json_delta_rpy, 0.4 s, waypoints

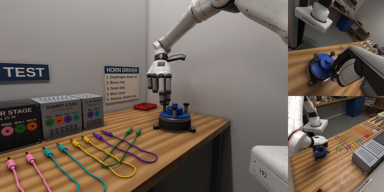R 355 -470 915, -1 1 -100, 11 99 0, 17, tips 21 47 176, 33 85 178, 9 85 177, -15 61 80, -31 60 72. Base. Camera 422 260 1038, 4 -99 -14, -100 -4 0

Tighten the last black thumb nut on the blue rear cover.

{"arm": {"position": {"x": -0.5, "y": 1.0, "z": -0.8}, "rotation": {"roll": -0.3, "pitch": -0.6, "yaw": 10.1}, "thumb": {"thumb_x": 0.0, "thumb_y": -1.1, "thumb_z": 0.0}, "index": {"index_x": 0.2, "index_y": 1.0, "index_z": -0.2}, "middle": {"middle_x": -0.3, "middle_y": 1.0, "middle_z": -0.1}, "ring": {"ring_x": -0.3, "ring_y": 0.5, "ring_z": -0.3}, "little": {"little_x": 0.7, "little_y": -0.1, "little_z": 0.0}}, "base": {"forward": 0.0, "left": 0.1, "turn_left": 0.0}}
